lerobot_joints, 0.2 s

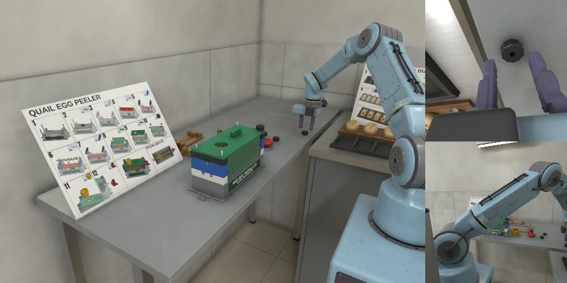R joints 62 52 21 78 -38 62 -143, 448 -477 41, 0 -1 -100, 100 0 0, 34. Torso joints 586. Base. Camera 109 755 474, 52 -77 -38, -83 -56 0
{"j1.pos": 62.4, "j2.pos": 52.0, "j3.pos": 20.8, "j4.pos": 78.4, "j5.pos": -37.7, "j6.pos": 62.1, "j7.pos": -143.0, "grip.pos": 47, "t1.pos": 585.6, "forward.pos": 0.0, "left.pos": 0.0, "turn_left.pos": 0.0}

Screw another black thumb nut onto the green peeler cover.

{"j1.pos": 62.0, "j2.pos": 53.5, "j3.pos": 20.5, "j4.pos": 78.2, "j5.pos": -37.7, "j6.pos": 60.4, "j7.pos": -142.0, "grip.pos": 47, "t1.pos": 585.6, "forward.pos": 0.0, "left.pos": 0.0, "turn_left.pos": 0.0}
